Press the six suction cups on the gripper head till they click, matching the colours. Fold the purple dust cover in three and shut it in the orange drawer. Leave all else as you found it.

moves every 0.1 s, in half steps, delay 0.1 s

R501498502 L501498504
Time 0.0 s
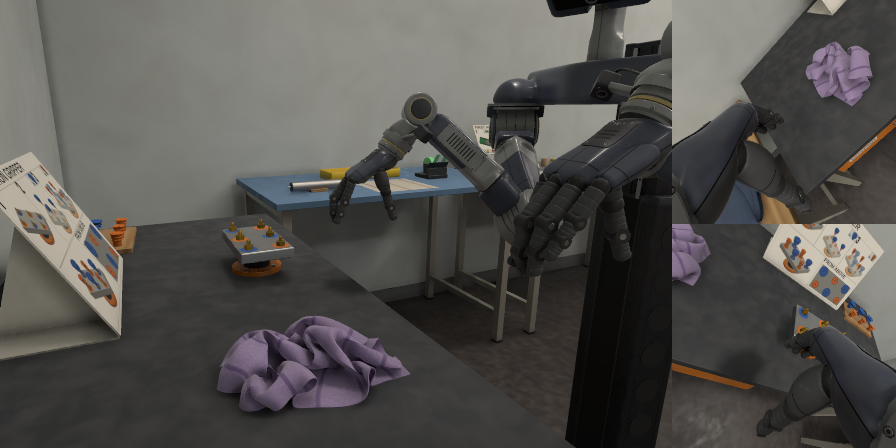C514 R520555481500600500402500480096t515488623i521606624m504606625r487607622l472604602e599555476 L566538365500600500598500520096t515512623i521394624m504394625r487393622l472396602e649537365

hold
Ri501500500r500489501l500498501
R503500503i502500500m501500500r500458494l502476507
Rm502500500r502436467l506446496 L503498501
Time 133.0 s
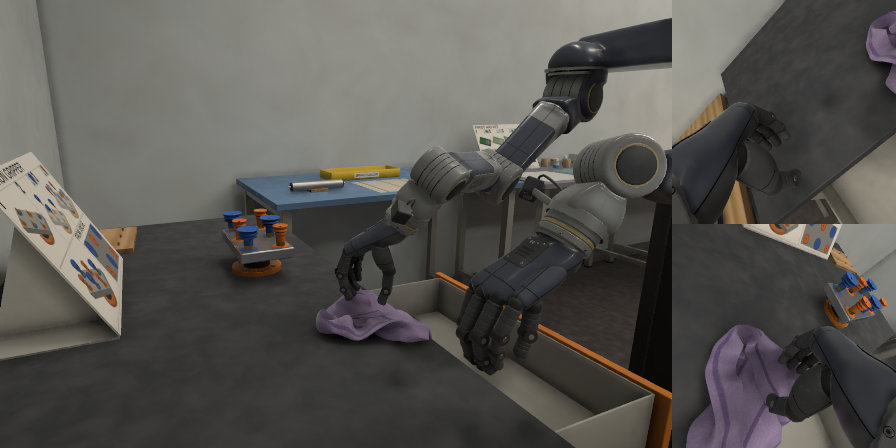C514 R517579435501600500408500540043t515518624i521575626m504576626r488576622l472578609e586537490 L552569372500600500597500524041t515481625i521425626m503425626r488425622l473423609e654531367

R499522504498488501500
R501520504
R499514503
R501508504
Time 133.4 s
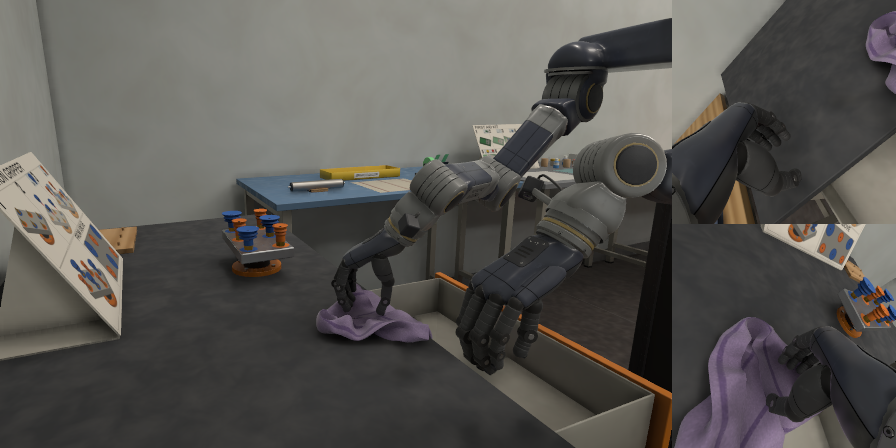C514 R517584435500600500405500531043t515518624i521575626m504576626r488576622l472578609e587540493 L552569372500600500597500524041t515481625i521425626m503425626r488425622l473423609e654531367

hold
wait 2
R501500502
hold
R503502501
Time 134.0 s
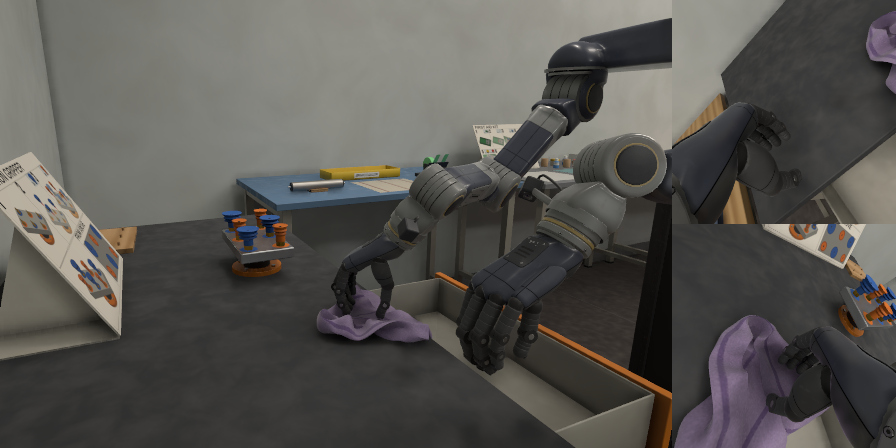C514 R517585435500600500405500531043t515518624i521575626m504576626r488576622l472578609e587540493 L552569372500600500597500524041t515481625i521425626m503425626r488425622l473423609e654531367

hold
R501504504
Rt500504501i500495500m500494500r500495500l500495500
R501506504
Rt500505500i500494500m500494500r500495500 L501498502
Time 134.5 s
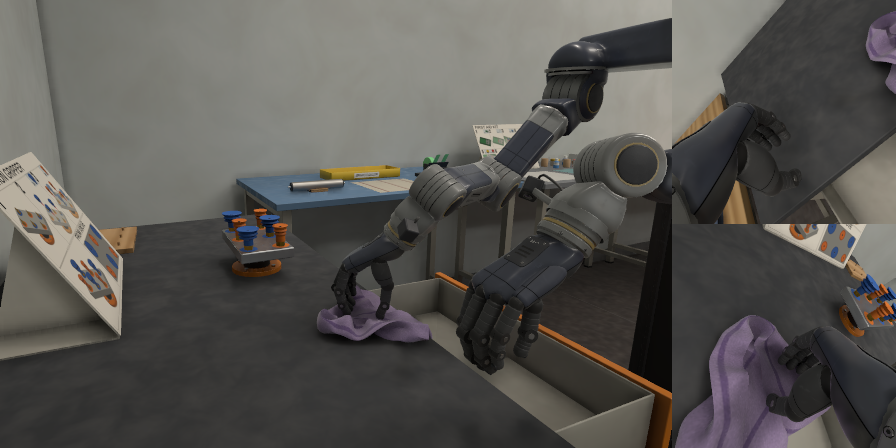C514 R517585435500600500405500531040t515518625i521573626m504574626r488574622l472576609e587540493 L552569372500600500597500524041t515481625i521425626m503425626r488425622l473423609e654531367

Rt500506500i500494500m500494500r500494500l500495500
R501508504503500501500t500507500i500494500m500494500l500495500
Ri500494500m500494500r500494500l500495500
Rt501507500i500494500m500494500r500494500l500495500
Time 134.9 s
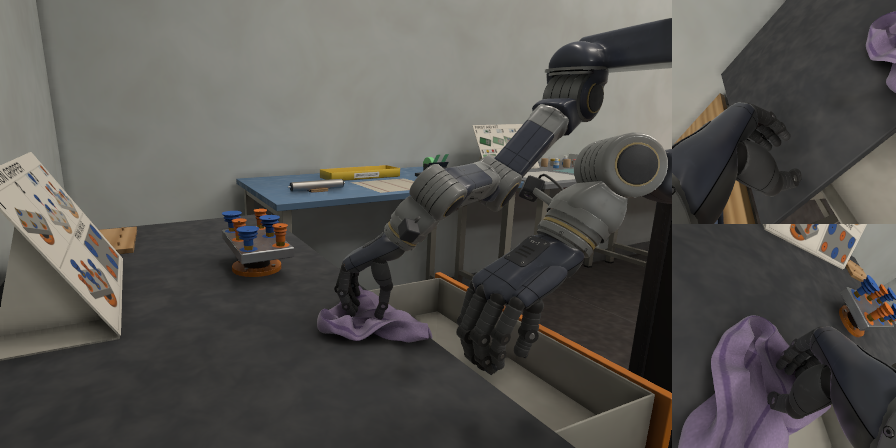C514 R517585435500600500405500530029t514522625i521566626m504566626r488567622l472570609e587540492 L552569372500600500597500524041t515481625i521425626m503425626r488425622l473423609e654531367

Rt501508500i500494500m500494500r500494500l500495500
R500508506t501509499i500494499m500494499r500494500l500495500
Rt501509499i500494499m500494499r500494500l500495500
Rt501509499i500495500m500494500r500494500l500495500
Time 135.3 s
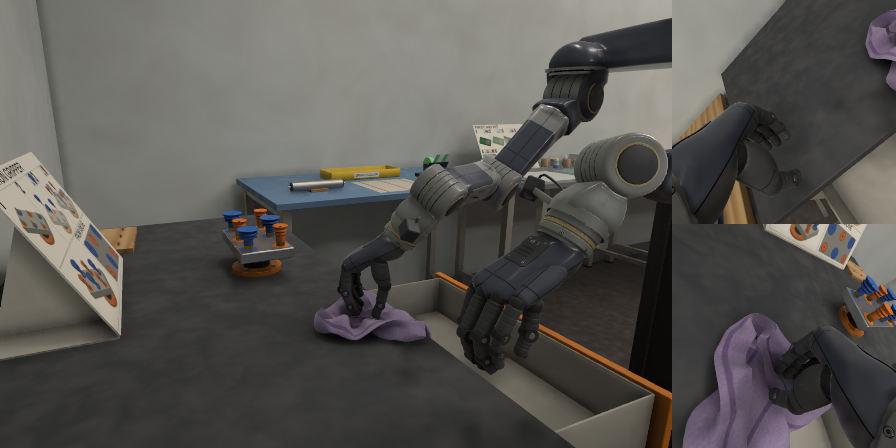C514 R517585435500600500405500530016t514528625i521559625m504559625r488560622l472564609e587540492 L552569372500600500597500524041t515481625i521425626m503425626r488425622l473423609e654531367

Rm500495500r500494500l500495500
Rt501506500i500496500m500495500r500494500l500494500
Rt500506500i500494500m500494500r500494500l500494500
Rt500501500m500495500r500494499l500494500
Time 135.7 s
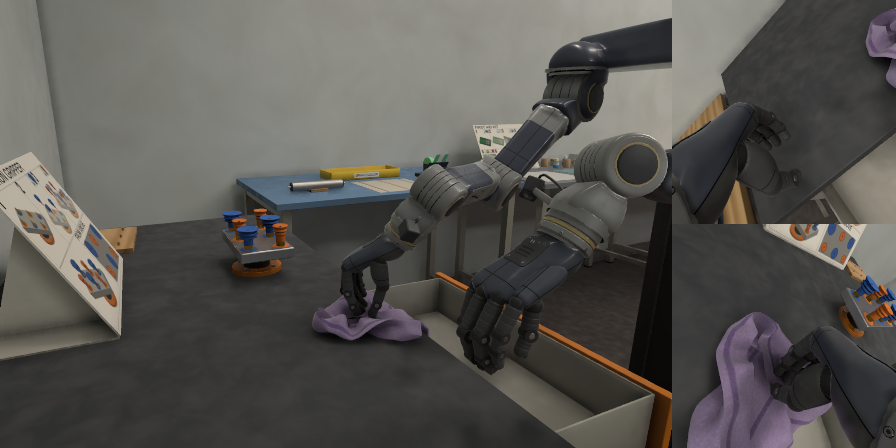C514 R517585435500600500405500530006t515532625i521555626m504553625r488553622l472557609e587540492 L552569372500600500597500524041t515481625i521425626m503425626r488425622l473423609e654531367

Ri500493499m500494500r500495499l500494500
Rt501510497i500495498m500498499l500494500
Rt502519495i499492497m500497498
R502506506t503526491i499491496m500496497
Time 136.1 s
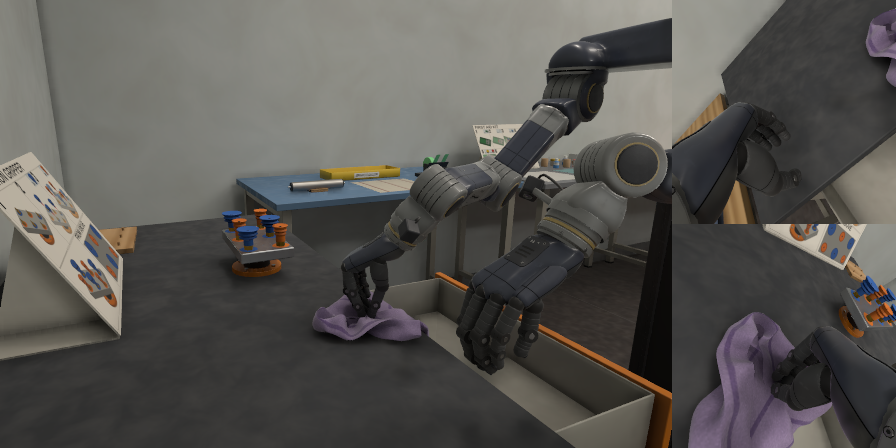C514 R517585435500600500405500530000t515536624i521548625m504548625r488547621l472550610e587540492 L552569372500600500597500524041t515481625i521425626m503425626r488425622l473423609e654531367

R502506506500500500500i499491496
Rt503519492
Rm501496498
hold
hold
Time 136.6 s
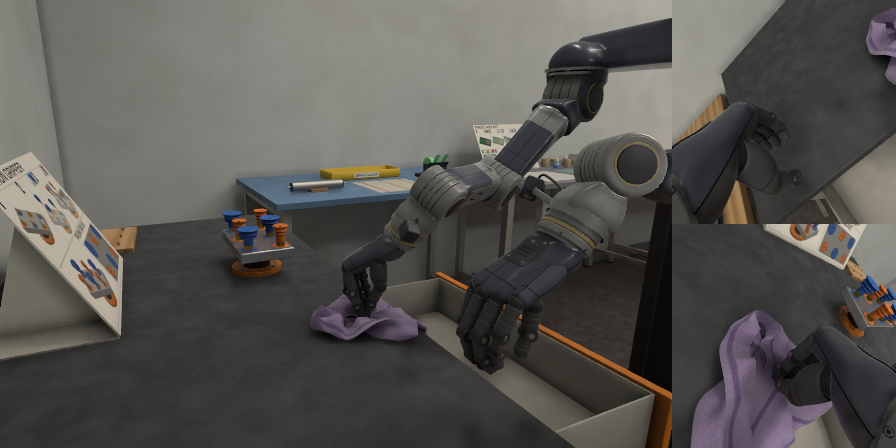C514 R517585435500600500405500530000t514543623i521549625m504547624r488547621l472549609e587540493 L552568372500600500597500524041t515481625i521425626m503425626r488425622l473423609e654531367

R501486504
R501472504
R499460503i499488495
R501456504
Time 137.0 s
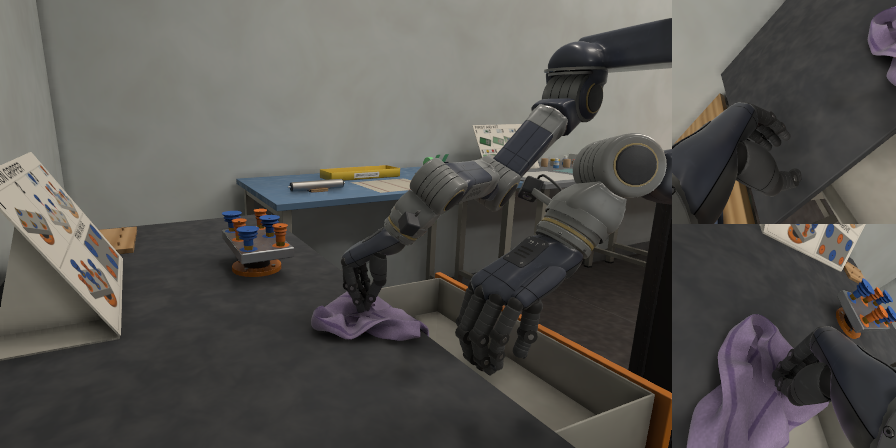C514 R517582435500600500405500530000t514544623i521550625m504547624r488547621l472549609e587540493 L552569372500600500597500524041t515481625i521425626m503425626r488425622l473423609e654531367

R503458503
R503470503
hold
R501496502i497490495m500498498r500504500l500504500
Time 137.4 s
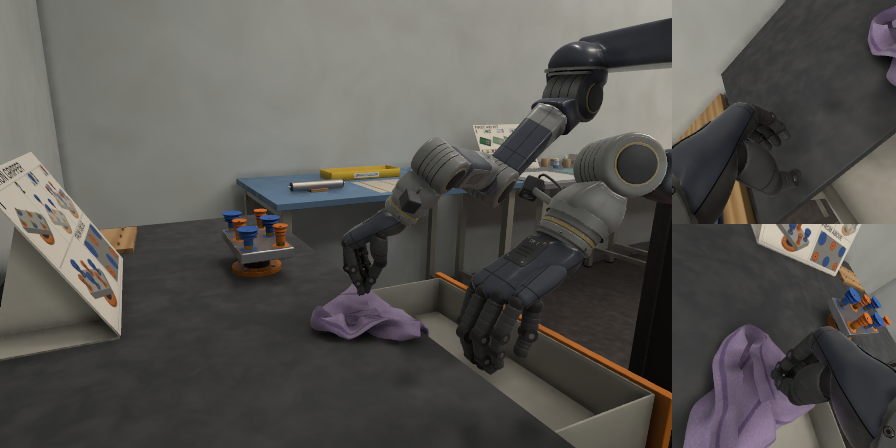C514 R517574435500600500405500530000t515544623i523549625m504547625r488547621l472549609e586538493 L552568372500600500597500524041t515481625i521425626m503425626r488425622l473423609e654531367

hold
hold
R502498506500492500500t502512495i498491496m501498498l500502500 L500498511499502498500t500502500i500499500m501499500r500498500l500498500
R503498508502484499500t501502498i500499499m500506500r499507501l499507501 L497500520499506498500
